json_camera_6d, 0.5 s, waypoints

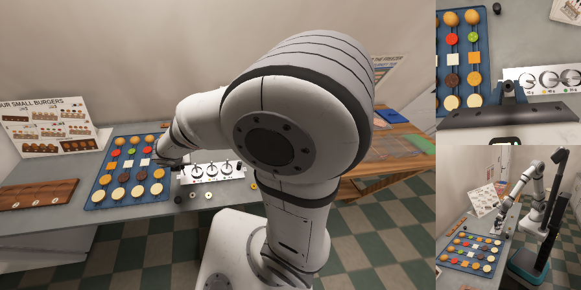R -165 80 639, -6 27 96, 99 -10 9, 23. Base. Head 15 52. Camera 684, 0 -62 -78
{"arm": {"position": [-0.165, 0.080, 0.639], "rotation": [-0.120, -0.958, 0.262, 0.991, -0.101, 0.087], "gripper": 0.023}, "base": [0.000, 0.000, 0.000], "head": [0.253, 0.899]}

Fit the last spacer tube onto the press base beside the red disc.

{"arm": {"position": [-0.165, 0.088, 0.649], "rotation": [-0.120, -0.958, 0.262, 0.991, -0.100, 0.088], "gripper": 0.014}, "base": [0.000, 0.000, 0.000], "head": [0.252, 0.899]}
